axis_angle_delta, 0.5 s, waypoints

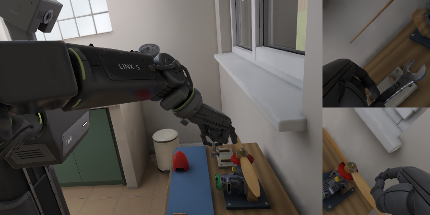R 509 -170 197, 0 0 -100, 98 21 0, 0, tips 27 65 79, 24 92 102, 4 34 54, -8 32 49, -18 31 46. L 548 96 50, 0 0 -100, -99 12 0, 4, tips 15 -25 91, 16 -47 92, 5 -37 54, -9 -35 49, -18 -34 44. Base. Camera 450 -599 448, -9 94 -31, 99 5 -15

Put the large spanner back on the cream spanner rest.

right position: 0.0 0.0 0.0; rotation: 0.05 0.58 0.82 0.1; thumb: 0.0 0.0 0.0; middle: 0.0 -0.1 0.0; ring: 0.0 0.0 0.0; little: 0.0 0.0 0.0
left position: 3.7 -0.4 -2.8; rotation: 0.01 -0.06 1.00 2.9; gripper: 0.0; thumb: 0.1 -0.3 -0.2; index: 0.1 0.5 -0.3; middle: 0.0 0.0 0.0; ring: 0.0 0.0 0.0; little: 0.0 0.0 0.0
base: 0.0 0.0 0.0
